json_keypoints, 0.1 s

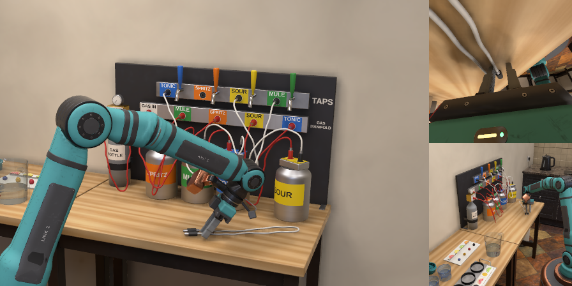R 424 -502 797, -9 57 -82, -99 -14 0, 24. Camera -1216 -551 1493, 97 2 -24, 2 -100 3
{"arm": {"points": [434.2, -569.6, 895.2, 445.7, -498.3, 796.8, 401.8, -504.8, 797.0]}}

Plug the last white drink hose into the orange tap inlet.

{"arm": {"points": [423.5, -569.1, 894.8, 435.0, -497.9, 796.4, 391.1, -504.3, 796.6]}}
